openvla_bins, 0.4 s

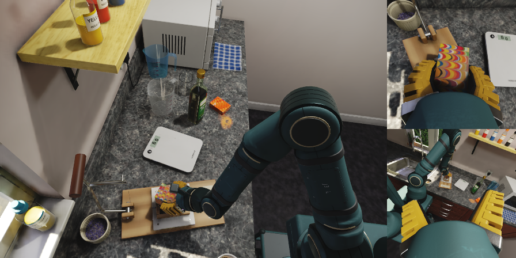R 666 -68 518, -96 24 13, -21 -96 20, 87. L -76 227 763, -71 13 69, 40 -73 55, 52. Camera 1773, 7 -58 -81

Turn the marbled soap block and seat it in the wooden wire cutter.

128 128 128 128 128 128 254 131 130 130 131 95 80 109
